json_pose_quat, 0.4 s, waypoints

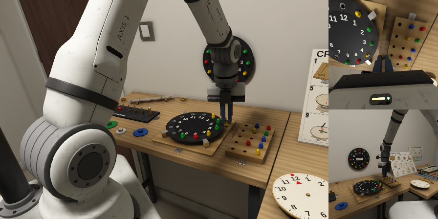R 523 189 92, 0 0 -100, 72 -70 0, 9. Base. Camera 84 -344 475, 35 83 -43, 89 -44 -13
{"arm": {"position": [0.523, 0.189, 0.092], "rotation": [0.000, -0.921, -0.389, 0.002], "gripper": 0.009}, "base": [0.000, 0.000, 0.000]}

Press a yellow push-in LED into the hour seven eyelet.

{"arm": {"position": [0.409, 0.293, 0.091], "rotation": [0.002, -0.921, -0.389, 0.001], "gripper": 0.000}}
